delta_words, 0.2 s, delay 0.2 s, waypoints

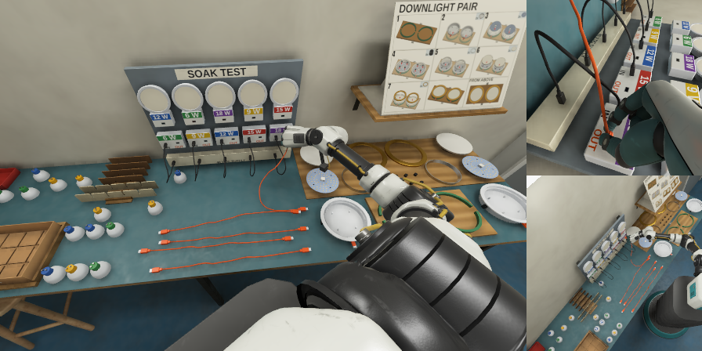R 98 563 670, -10 56 82, -99 -1 -12, 0, tips 20 40 123, 20 56 125, 7 45 63, -10 43 56, -22 42 51. Base. Head -36 50. Camera 717, 0 76 65, 100 0 0

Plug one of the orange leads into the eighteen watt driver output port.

R down 2 away 3 tipaway 0 open 3t495490501i495507501m499500508r500499506l501498507 B500499500
